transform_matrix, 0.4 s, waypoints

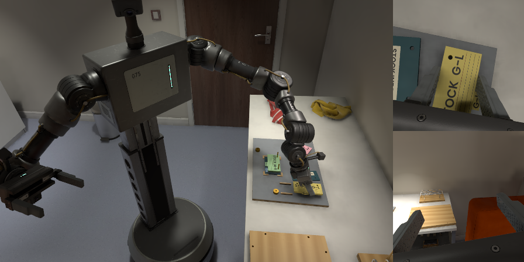R 434 -450 1304, 87 49 -7, 49 -83 27, 110. L 652 357 896, 35 29 -89, 63 -78 0, 54. Base. Camera 974 -445 1778, -64 48 -60, 64 77 -7
right matrix: -0.074 0.491 0.868 0.434 0.269 -0.828 0.491 -0.450 0.960 0.270 -0.070 1.304; gripper: 0.110
left matrix: 0.693 0.630 0.350 0.652 0.562 -0.776 0.285 0.357 0.452 -0.001 -0.892 0.896; gripper: 0.054
base: 0.000 0.000 0.000

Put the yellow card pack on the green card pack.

right matrix: -0.074 0.490 0.868 0.433 0.268 -0.829 0.491 -0.450 0.960 0.270 -0.070 1.304
left matrix: 0.861 0.272 0.430 0.604 0.244 -0.962 0.122 0.359 0.447 0.000 -0.895 0.948; gripper: 0.044
